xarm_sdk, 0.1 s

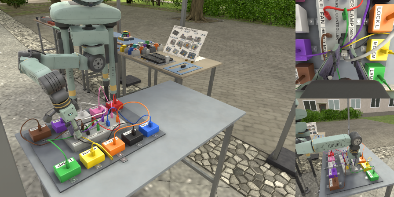R 715 -159 79, -8 23 -97, 94 34 0, 27. Base. Camera 1500 -171 628, -82 34 -46, 37 93 3
arm.set_servo_cartesian([715.4, -159.2, 79.0, 179.9, -14.0, 110.2])
arm.set_gripper_position(188)
base.move(0.0, 0.0, 0.0)

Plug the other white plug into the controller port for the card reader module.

arm.set_servo_cartesian([714.9, -159.4, 78.6, 179.9, -14.0, 110.2])
arm.set_gripper_position(190)
